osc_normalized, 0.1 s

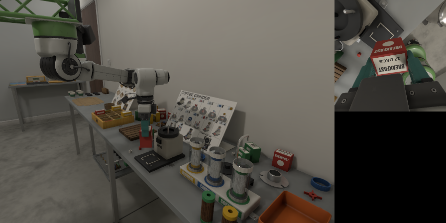R 585 -207 178, 0 0 -100, -59 -81 0, 65. Base. Camera 228 -823 483, 58 76 -30, 80 -60 1

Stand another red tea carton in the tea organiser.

[-0.003, 0.176, 0.000, 0.004, 0.001, -0.068, -0.32, 0.000, 0.000, 0.000]
